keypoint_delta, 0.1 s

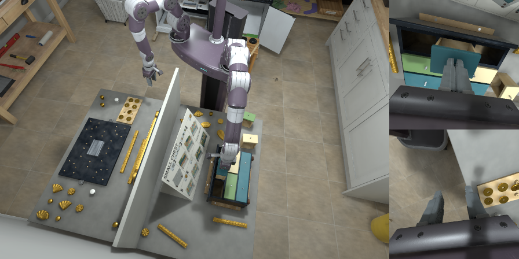R -249 1104 979, -1 100 -1, -40 -1 -92, 43. L 180 1070 386, 1 100 0, 20 0 98, 5. Base. Camera 1255, 2 87 49, 100 -3 0

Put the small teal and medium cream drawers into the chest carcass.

R500500500 L500533500500501496502501506 B500500500
